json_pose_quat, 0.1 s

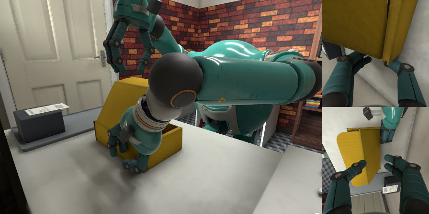R 628 32 222, 14 -1 -99, 99 -1 14, 41, tips 0 -30 146, 12 28 147, -12 29 147. L 697 74 35, -1 -64 -77, 0 77 -64, 16, tips 0 17 145, 12 -16 146, -12 -16 146. Base. Camera 882 371 252, -69 -66 -30, -69 72 -2
{"right": {"position": [0.628, 0.032, 0.222], "rotation": [0.051, 0.710, 0.701, 0.047], "gripper": 0.041, "thumb": [0.000, -0.030, 0.146], "index": [0.012, 0.028, 0.147], "middle": [-0.012, 0.029, 0.147]}, "left": {"position": [0.697, 0.074, 0.035], "rotation": [0.004, -0.002, -0.941, 0.338], "gripper": 0.016, "thumb": [0.000, 0.017, 0.145], "index": [0.012, -0.016, 0.146], "middle": [-0.012, -0.016, 0.146]}, "base": [0.000, 0.000, 0.000]}

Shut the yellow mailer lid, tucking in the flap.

{"right": {"position": [0.625, 0.032, 0.219], "thumb": [0.000, -0.029, 0.145]}, "left": {"middle": [-0.012, -0.016, 0.147]}}
